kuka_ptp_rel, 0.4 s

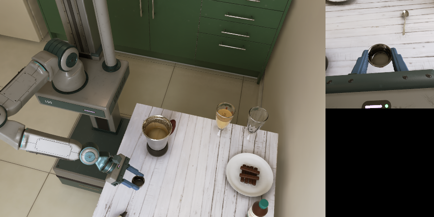R joints 17 84 67 118 40 -18 47, 415 431 93, 4 82 -57, 100 -1 6, 45. Torso joints 545. Camera 862 646 1259, -57 -15 -81, -26 97 0

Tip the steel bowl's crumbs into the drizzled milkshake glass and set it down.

PTP_REL {A1 0.68, A2 6.21, A3 -3.12, A4 -3.06, A5 -3.12, A6 1.20, A7 -0.88}
GRIP(35.4)
